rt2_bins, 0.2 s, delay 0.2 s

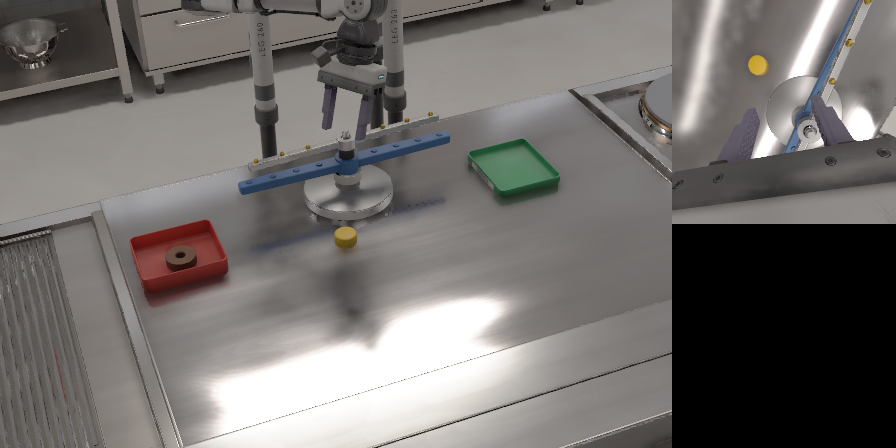R 753 -43 180, 24 -22 -95, -65 -76 1, 60. Camera 2325 -223 1152, -80 8 -60, 13 99 -4

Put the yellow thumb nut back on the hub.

0 142 125 115 134 137 155 117
